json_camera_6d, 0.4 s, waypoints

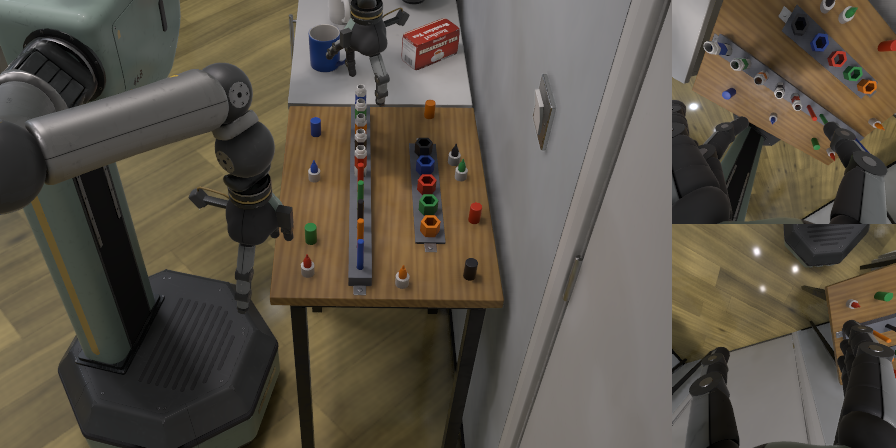R -116 61 1178, 1 69 73, 25 -71 66, 126, tips 0 -75 145, 23 74 147, 0 74 147, -23 74 147. L 58 -280 1538, 1 69 73, 49 63 -60, 89, tips 0 57 146, 23 -102 129, 0 -49 147, -23 -102 129. Base. Camera 1156, -1 -69 -73
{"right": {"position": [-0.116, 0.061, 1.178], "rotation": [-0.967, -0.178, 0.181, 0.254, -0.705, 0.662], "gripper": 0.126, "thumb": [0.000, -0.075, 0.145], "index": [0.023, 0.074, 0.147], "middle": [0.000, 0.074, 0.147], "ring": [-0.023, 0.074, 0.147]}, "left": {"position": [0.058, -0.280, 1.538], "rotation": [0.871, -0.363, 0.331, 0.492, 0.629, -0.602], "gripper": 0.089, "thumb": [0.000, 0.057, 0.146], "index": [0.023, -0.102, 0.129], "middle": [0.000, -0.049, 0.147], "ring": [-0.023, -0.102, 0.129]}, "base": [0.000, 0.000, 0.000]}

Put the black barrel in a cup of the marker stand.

{"right": {"position": [-0.118, 0.062, 1.177], "rotation": [-0.967, -0.181, 0.180, 0.255, -0.703, 0.664], "gripper": 0.126, "thumb": [0.000, -0.075, 0.145], "index": [0.023, 0.074, 0.147], "middle": [0.000, 0.074, 0.147], "ring": [-0.023, 0.074, 0.147]}, "left": {"position": [0.053, -0.227, 1.605], "rotation": [0.600, -0.584, 0.547, 0.800, 0.435, -0.413], "gripper": 0.061, "thumb": [0.000, 0.045, 0.145], "index": [0.023, -0.102, 0.129], "middle": [0.000, -0.031, 0.147], "ring": [-0.023, -0.102, 0.129]}, "base": [0.000, 0.000, -0.001]}
